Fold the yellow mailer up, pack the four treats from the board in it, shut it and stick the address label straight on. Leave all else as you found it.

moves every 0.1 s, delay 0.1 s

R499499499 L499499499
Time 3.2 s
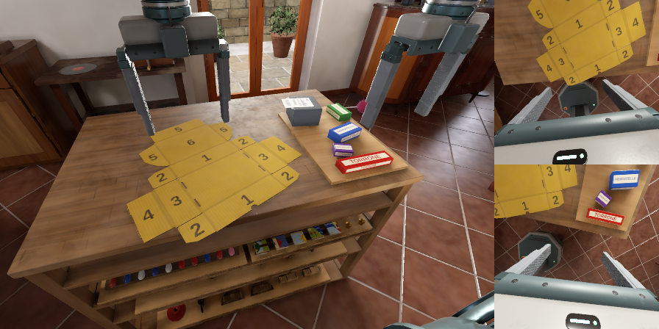C542 R571560348500600500595500530128e632500289 L470559345500600500595500530128e397505302 E481541

R499497499 L499498499
R499493498e499494502 L499494499e501496501
R499487498e499488501 L500487498e501489501
R500480498e500481502 L500480498e501482501
R500474498e499476502 L500474498e501477501
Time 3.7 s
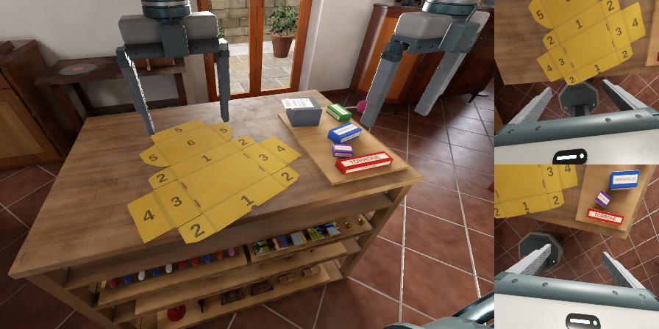C542 R571559348500600500595500530128e632499289 L470559345500600500595500530128e397504302 E481541

R500469499e498472501 L499469498e502473501
R499466499e498470501 L499467499e502472500
R499468499e498470501 L499468499e502472501
R499468498e498471501 L499469498e501472501
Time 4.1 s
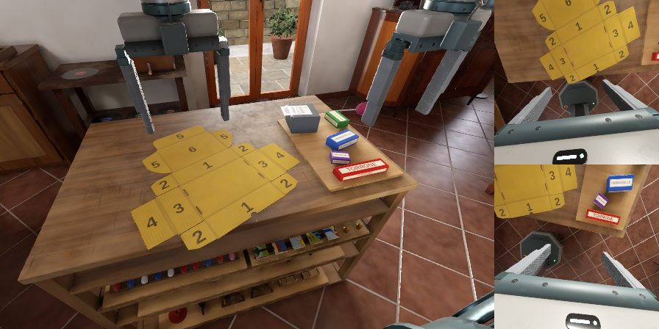C542 R571558348500600500595500530128e632499289 L470558345500600500595500530128e397505302 E481541

R499471498e499472502 L499471498e501474501
R499472498e499473502 L499472498e501474501
R500473499e499473502 L500473499e501475502
R500472499e499473502 L500473499e501474502
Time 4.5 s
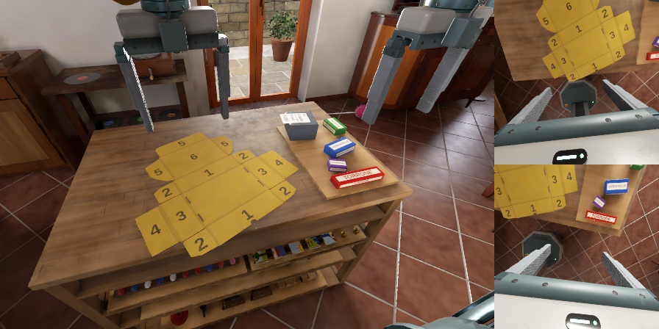C542 R571558348500600500595500530128e632498289 L470557345500600500595500530128e398503302 E481541

R500471499e499472502 L500472499e501474501
R499471498e499472502 L499471498e501473501
R499471498e499472502 L499471498e501473501
R499471498e499472502 L499471498e501473501
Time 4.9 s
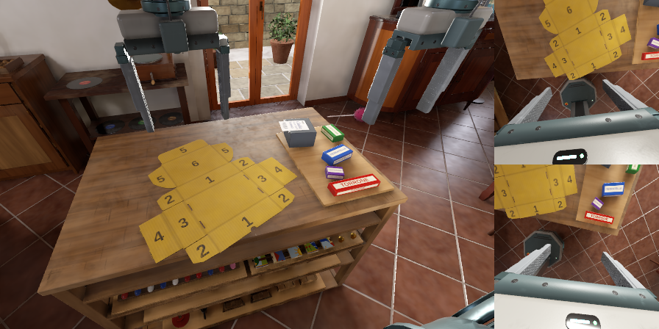C542 R571558348500600500595500530128e632499289 L470558345500600500595500530128e398504302 E481541

R499472498e499472502 L499472498e501474501
R499472499e499472502 L499472498e501474501
R499473499e499473502 L499473499e501475502
R499472499e499473502 L499473499e501475502
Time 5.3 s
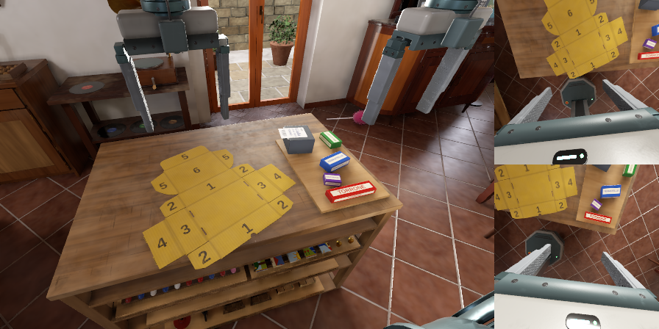C542 R571558348500600500595500530128e632499289 L470558345500600500595500530128e398504302 E481541

R500472498e499473502 L499472499e501475502
R500474498e500473502 L500474498e501475502
R500478498e501475502 L500478498e500476502
R499484498e500481503 L500485498e500483502
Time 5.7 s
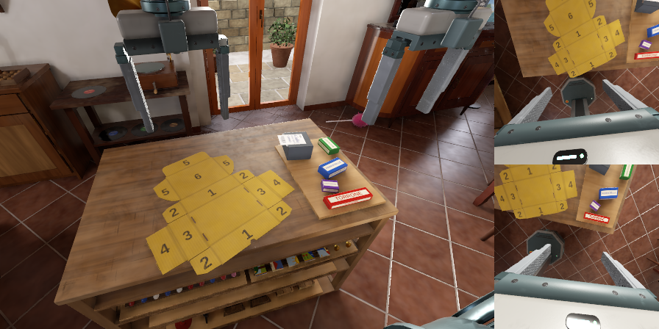C542 R571558348500600500595500530128e632499289 L470558345500600500595500530128e397505302 E481541

hold
hold
hold
hold
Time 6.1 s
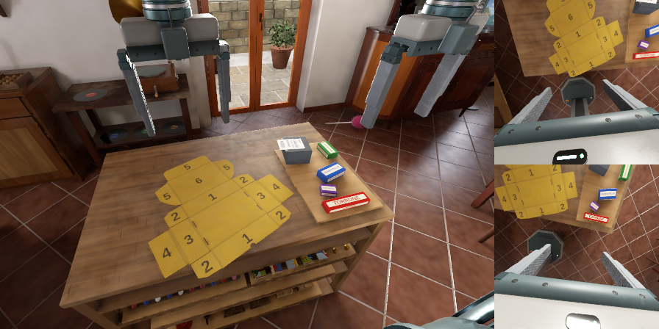C542 R571560348500600500595500530128e632500289 L470560345500600500595500530128e397505302 E481541

L499497498
hold
L499498498
B503497501
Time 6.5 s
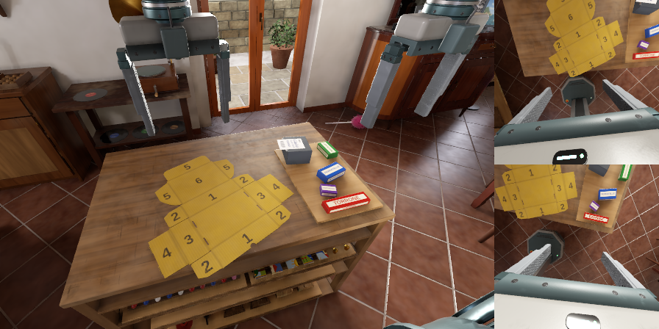C542 R571560348500600500595500530128e632500289 L470559345500600500595500530128e397505302 E481541

B510488504
B519475508
B528465511
B534458513
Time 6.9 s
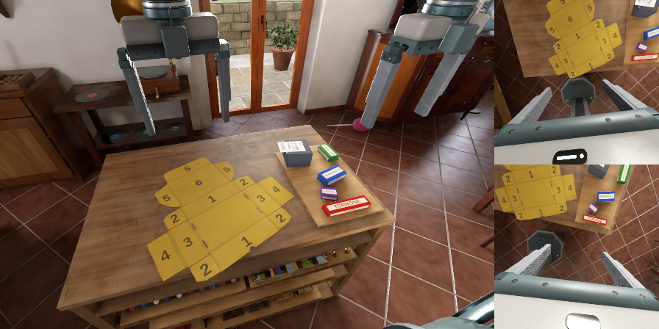C542 R572559349500600500595500530128e634500292 L470559345500600500595500530128e399506304 E481541

B537455514
B536455514
B533460513
B526469510
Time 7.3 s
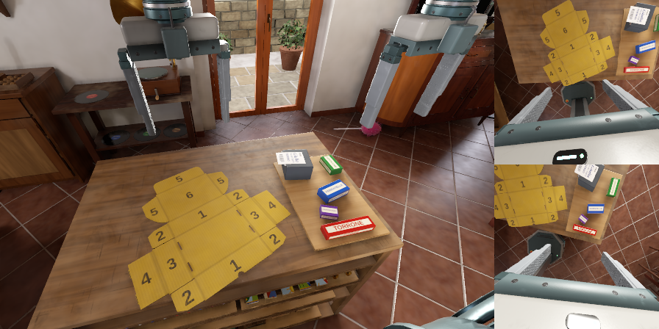C542 R571560348500600499595501530128e631500288 L470560345500600499595501530128e397505301 E481541

B517480507
B507491503
hold
hold
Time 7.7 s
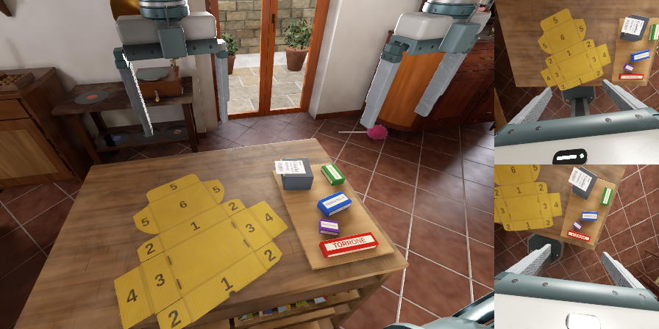C542 R570560347500600499595501530128e631499287 L469560343500600499595500530128e395505299 E481541

hold
hold
hold
hold
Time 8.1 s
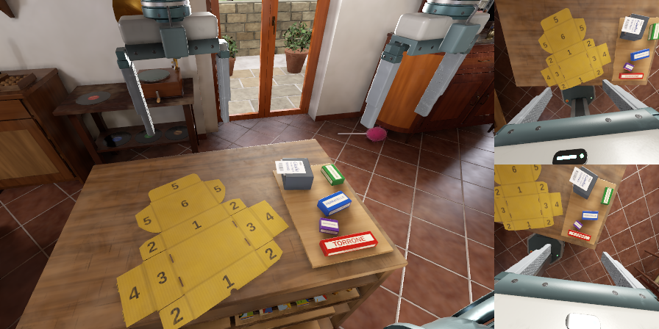C542 R571559348500600500595500530128e633500290 L470559345500600500595500530128e398505303 E481541

hold
hold
hold
hold
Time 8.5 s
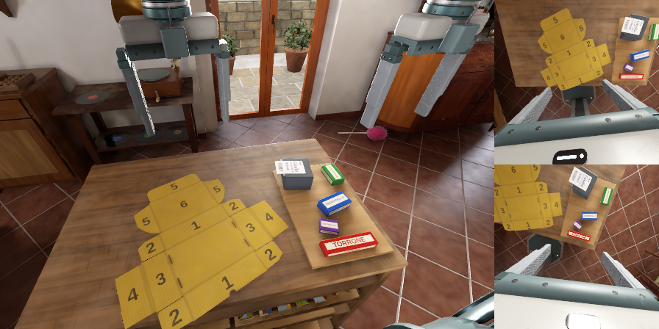C542 R571560348500600499595500530128e632500289 L470559344500600500595500530128e397505301 E481541

hold
E501501
E513509
E532523
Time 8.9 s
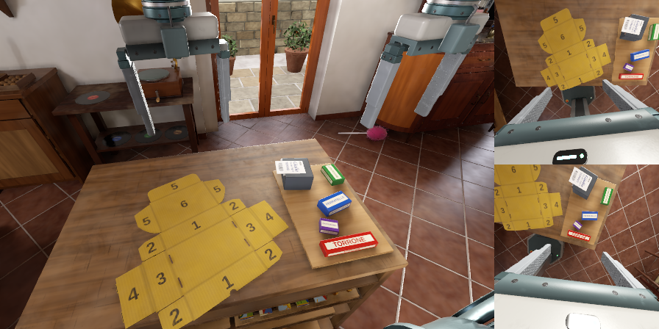C542 R571560348500600500595500530128e632500289 L470559345500600500595500530128e397505302 E481541

E545532
E539528
hold
hold
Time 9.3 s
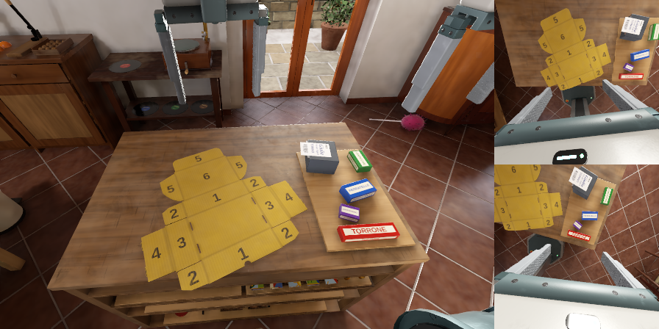C548 R588558336500600500599500516128e639498269 L487557348500600500599500516128e409503316 E489547

hold
hold
hold
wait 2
Re497495500
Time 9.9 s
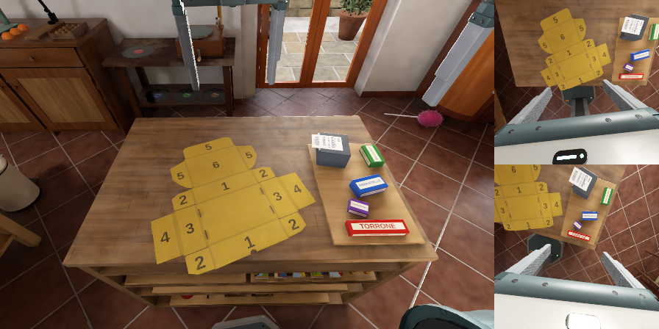C549 R591557333500600500599500512128e641497264 L491557348500600500599500512128e412503319 E491549

Re493488496
Re489482494
R498499500501502503460e492486491 L492499499500497499460
R495503508506510513460 L467499501498486496460
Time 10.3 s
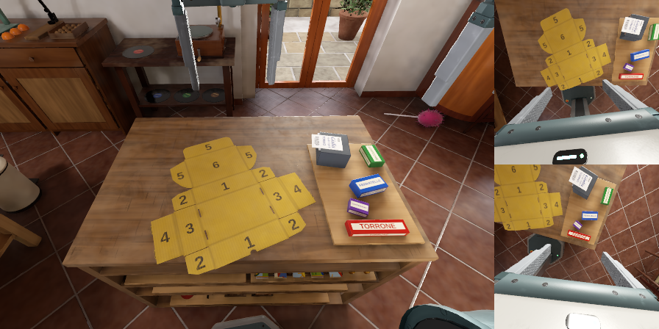C549 R591557333499600500599501512128e639494263 L491557348500600500599500512128e412503319 E491549

R491508517511518525460 L441501503495473492460
R487510527513524535460 L424505503492462488460e418519476
R483509535513525539460 L421509500490457485460e414524470
R480504539511524540471 L430512496488458484479e420527467
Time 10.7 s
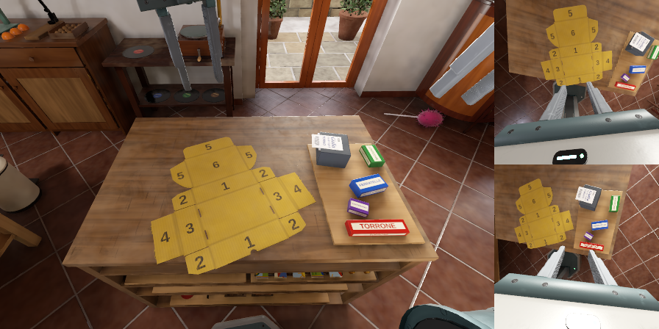C549 R589560340474595514596527495048e646505258 L473558350510599495591493541040e396506316 E491549

R478501540509522538500e526583502 L442513493487460484500
R477496539507520536500e517576507 L455511491486463484500
R476493538504517534500e510557507 L466509491486466484500
R475490537503516534500e505538505 L473508490486468484500
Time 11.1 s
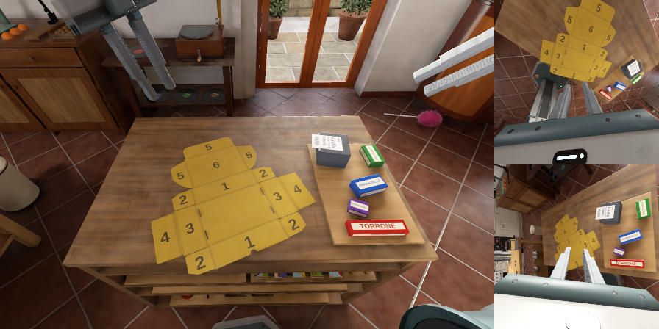C549 R583560353443574534572566478030e657533257 L455562349531595490561488578030e371515305 E491549

R471485541501516537500e502531509 L478506491484467482500
R467480546499517542500 L481505491482464479500
R462476551496517545500 L486502493479462477500
R459473554494516547500e490569542 L490500496477462476500
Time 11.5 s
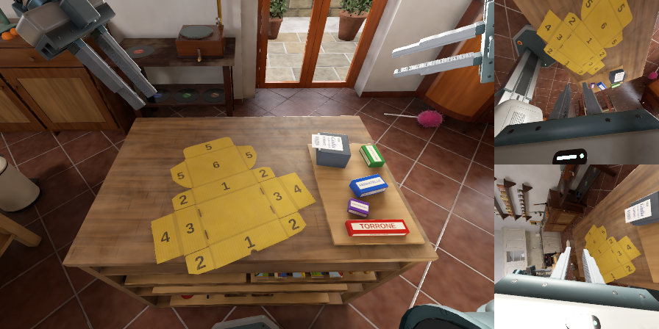C549 R573556368424544547533589469030e658545260 L448564347554584490524496597030e356524295 E491549

R456470555490514548500e482574552 L495496500475463475500
R454468554488512548500 L498493504474464474500
R450467552484509547500 L499489507473465474500
R447468550482507546500 L499487511473466474500e481520472
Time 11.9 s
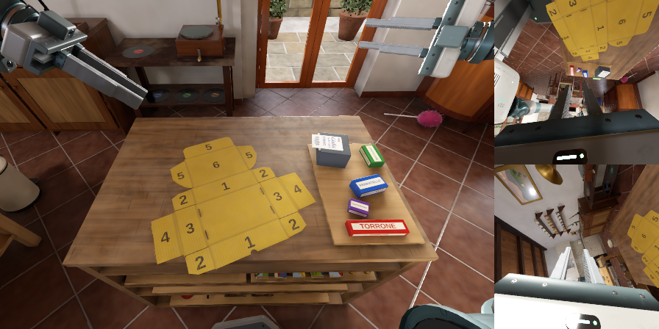C549 R560547387419507558478588459030e654567274 L447563347577563496485524596030e344533284 E491549

R451473541482505539500 L498488512476471477500
R459479532484503531500 L498489512480477481500
R467484525486502525500 L498491511483482485500
R471487522487502522500 L499492511485484486500
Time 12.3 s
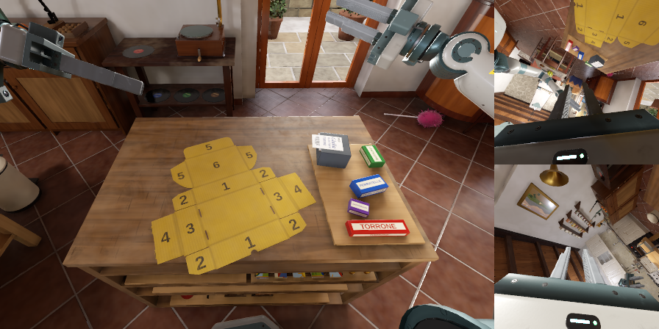C549 R546539401424484563442561446030e646577292 L447560351590543509466554577030e339539275 E491549

R473490521487502520500 L499493511485485487500
R473492519487501518500 L497493512485486487500
R474495518486501517500e486469526 L497494512486487488500
R474497518485501517500e481477528 L496494513486487488500
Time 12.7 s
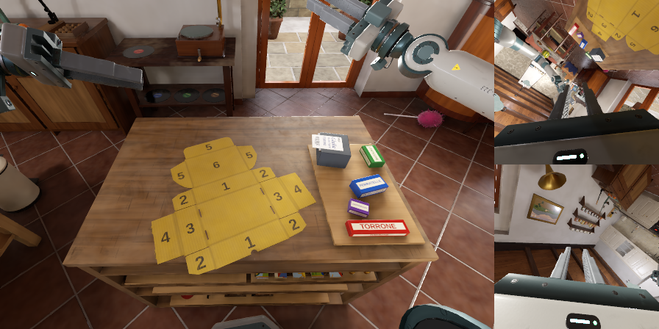C549 R536535409430475567430538440030e642568301 L446558355593532517464572559030e337542273 E491549

R471499521482501519500e477480531 L496494515484485486500
R462503527476502524500e468480539 L494494522478481482500
R454509531470503529500 L491496528472477477500
R450517533465505532500 L487498534468474474500
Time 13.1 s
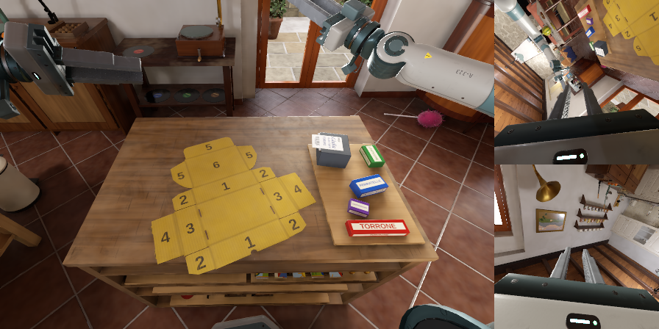C549 R526535417437474573424506436030e635560311 L445556362593522529468588536030e336544271 E491549

R453526532462507532500 L484503536466473473500
R459536528461509531500 L483508537465473473500
R467545523461511530500 L483513536465474472500
R475553517461513529500 L483519535465475473500
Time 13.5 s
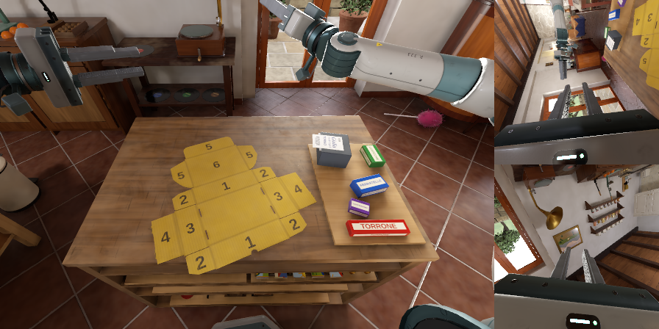C549 R512544428451486586427453450030e621557326 L441557374586511550492599491030e336546269 E491549

R484560513461516528500 L482526534464475473500
R492567507462519527500e461517521 L483533532464475474500
R500572501463521527500e464521517 L484539529463475474500
R507575494464524526500e469523513 L486546524463475475500
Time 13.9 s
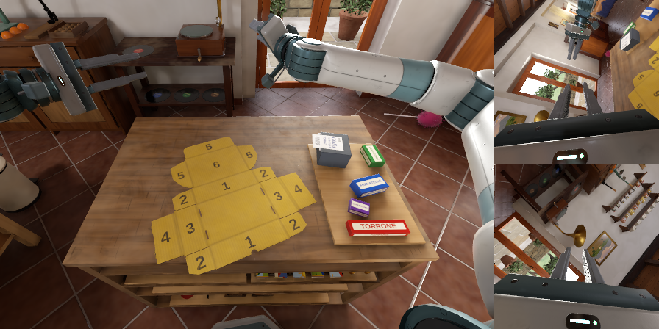C549 R506564433468511594444418490030e608561334 L435566385573512568529584455030e336548270 E491549

R513578488464526525500 L488552520463475476500
R518579480465529524500 L491558514462475477500
R522581473466531522500 L495564508461475477500
R525581465467533521500 L498568501461475478500
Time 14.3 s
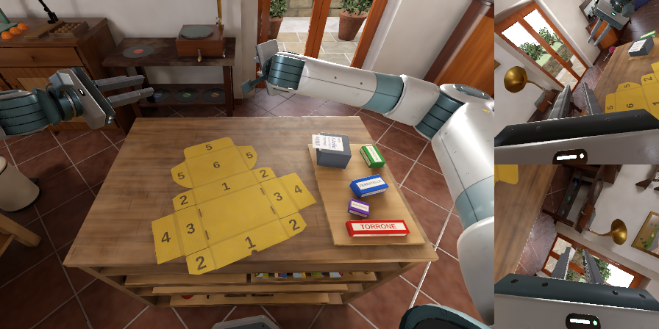C549 R510590429488541590475411538030e599569338 L431584392557526578563548438030e338548275 E491549

R526580458468534519500e482532500 L502573493460475480500
R526578450469535518500e486527499 L506576484459475482500
R526576443469537516500e489527497 L511577475458475484500
R526573436469538514500e489531495 L515578465458474486500
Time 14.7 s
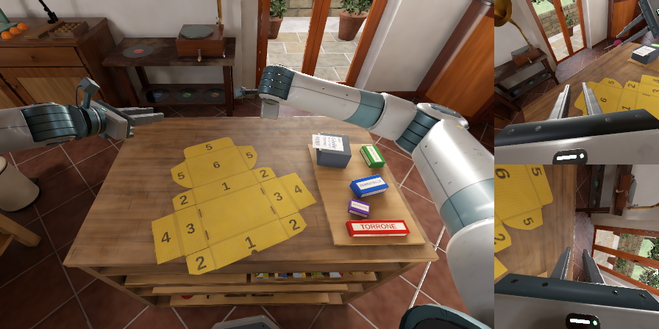C550 R518616415506570571516429569030e593580338 L431608390543551574585503448030e342550282 E491549

R524569429469539512500e490535492 L520577456457475488500
R521563424470539511500e494529492 L524575445456475490500
R519557419470540509500e501513495 L527570436456476493500
R517551415469540507500e506499498 L530563428456478496500
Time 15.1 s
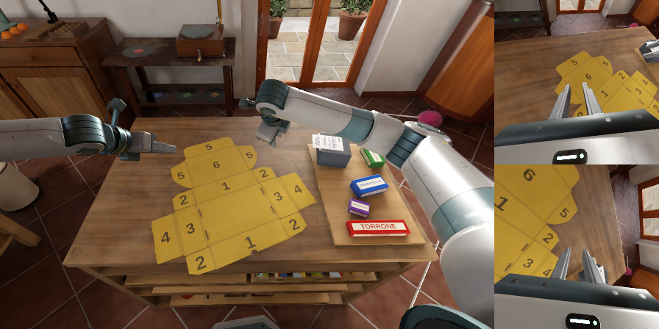C550 R524639392517591538557460572030e591590336 L437633376533578553594473481030e349551292 E491549

R515544411469540504500e510487501 L532555421456480499500
R512537409468540502500e511482502 L532545415457482501500
R509532417471536501500e511490499 L532536410457484504500
R507531440480525501500e510502495 L531526405458487507500
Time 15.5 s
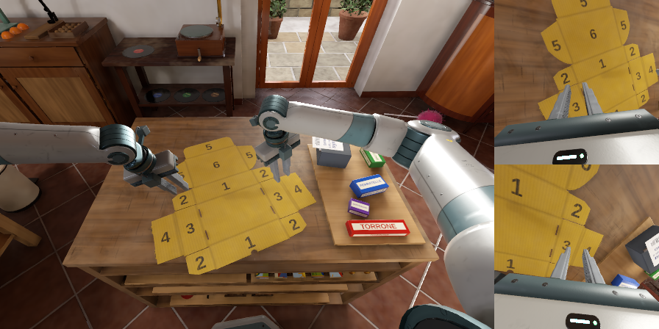C550 R528654363519598496586485549030e594588335 L446651350525595517594472518030e358554303 E491549

R505530465 L528521413463490507500
R503525484 L520522437475494505500
R502517494 L512525464
R500509498 L505524484495500501500
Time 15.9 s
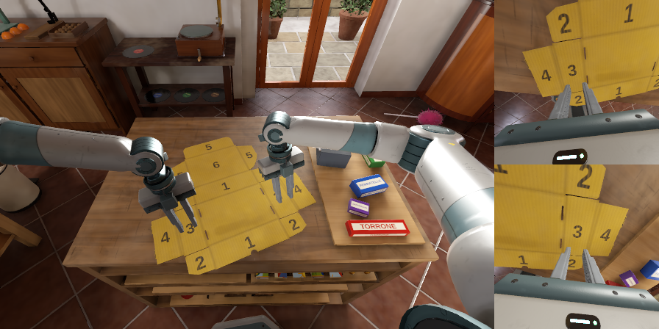C550 R529663352517597481593491536030e596590333 L453658326517597484593489535030e368558312 E491549

L502517494
L500509498
hold
L500501499
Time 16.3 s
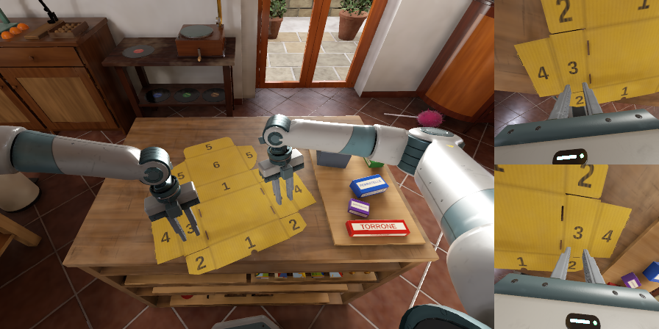C550 R529665351516597480593491536030e597591333 L454665322516597480593492536030e370563313 E491549

R500499499
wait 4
R500498498 L500498498
hold
hold
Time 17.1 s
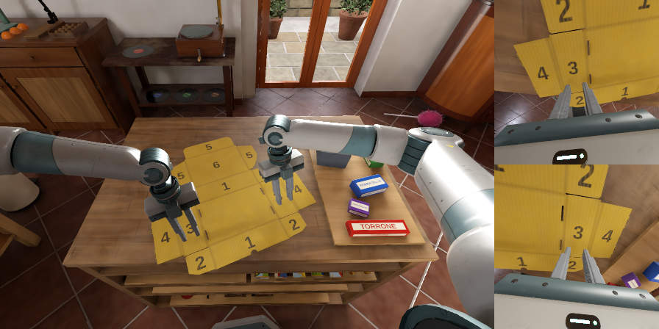C550 R529665351516597481593491536030e597591333 L454665322517597480593491536030e370563313 E491549

hold
R500509499 L501510500
R500518498 L501519501
R500522498 L501523500
R499519499 L500519500
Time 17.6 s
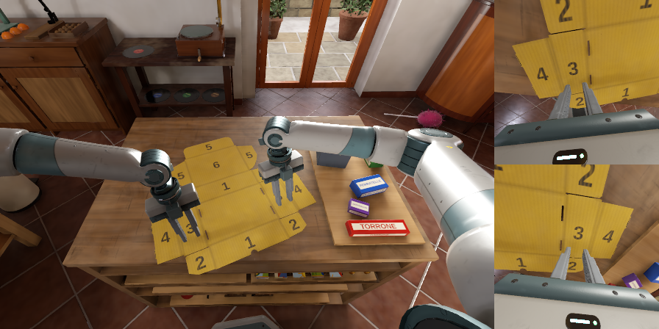C549 R529667351516597481593491536030e596592333 L455668322517597480593491536030e371565314 E491549

R499513499 L500513500
L500507499
R500503499
hold
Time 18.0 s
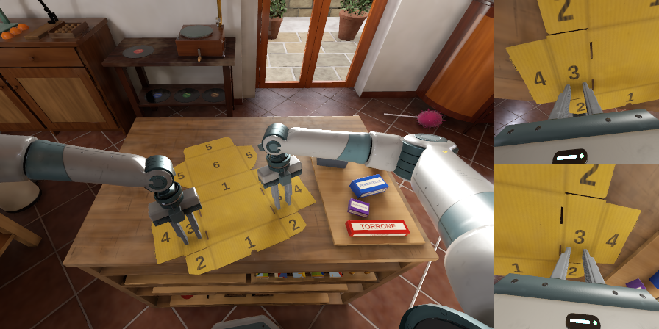C549 R529672351516597481593492536030e596595332 L454672323516597480593492536030e372568314 E491549

hold
R497504500500502499500 L495505507500502499500
R492505502500505499500 L488505515500505499500
R485505505500509499500 L477505529501508499500
